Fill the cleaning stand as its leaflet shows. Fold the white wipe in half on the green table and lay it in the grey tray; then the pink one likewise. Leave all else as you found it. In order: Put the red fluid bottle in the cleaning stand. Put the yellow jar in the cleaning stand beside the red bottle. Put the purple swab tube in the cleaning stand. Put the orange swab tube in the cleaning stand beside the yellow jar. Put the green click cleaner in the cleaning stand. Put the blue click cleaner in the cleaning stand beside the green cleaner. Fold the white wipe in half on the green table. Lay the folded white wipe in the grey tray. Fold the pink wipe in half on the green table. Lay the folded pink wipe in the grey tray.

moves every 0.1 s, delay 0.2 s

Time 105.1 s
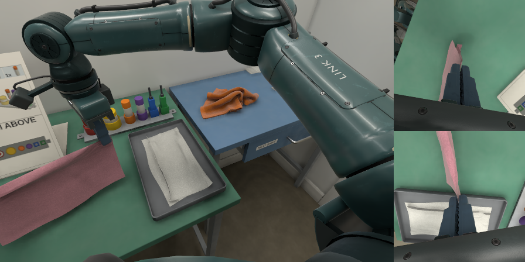C542 R445573330500600500423500564002e519519328 L408574287499600500424499564002e369520223 E475542

R500494520500482500500 L530494501500482499500e508486516
R499496518500482500500 L531497501500481500500e510486519
R498498517500482500500 L531498503500481500500e512486521
R498499516500481500500 L532499504500482500500
R498500514500481500500 L532500505500482500500
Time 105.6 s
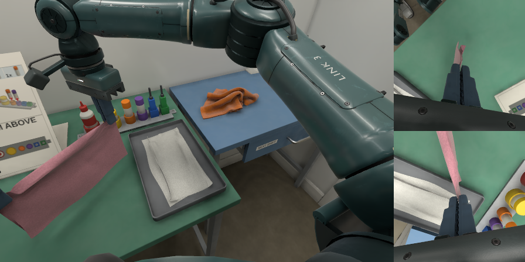C542 R445570340500600500407500538002e518521328 L424571287499600500407499538002e374513233 E475542

R498501513500482500500 L533500506500482499500
R497501512500482500500 L533500508500482499500
R497500511500482500500 L533500509500482500500
R497500510500482500500 L533500510500482500500
R497500509500482500500 L533500511501481500500e525487523
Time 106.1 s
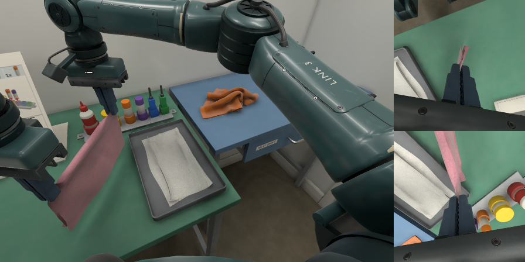C542 R444571348500600500400500500002e515523327 L443571291500600499400500501002e384507247 E475542

R497500507500482500500 L532501512500481500500e527487522
R499501506500482500500 L533501514500482500500
R501503507500482500500e498501500 L534503516500483500500
R509509509500485500500e509501504 L537509518500485500500
R518516511500488500500 L540517520501488499500
